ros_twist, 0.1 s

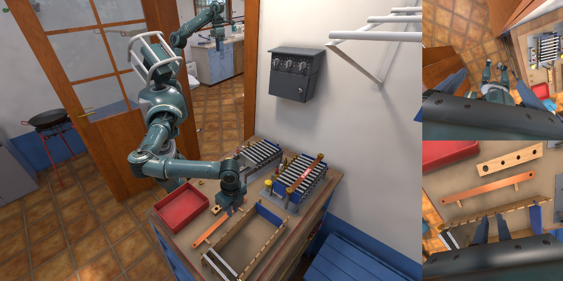R 279 -633 1036, 1 1 -100, 85 53 2, 19. L 396 131 1448, 0 0 -100, 0 -100 0, 110. Base. Camera 193 -1086 1683, 7 82 -57, 99 -14 -9

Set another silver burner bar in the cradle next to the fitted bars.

right_twist: {linear: {x: -0.104, y: -0.215, z: -0.025}, angular: {x: 0.00, y: 0.00, z: 0.00}}
right_gripper: {position: 0.019}
left_twist: {linear: {x: 0.000, y: 0.000, z: 0.000}, angular: {x: 0.00, y: 0.00, z: 0.00}}
left_gripper: {position: 0.110}
cmd_vel: {linear: {x: 0.000, y: 0.000}, angular: {z: 0.00}}
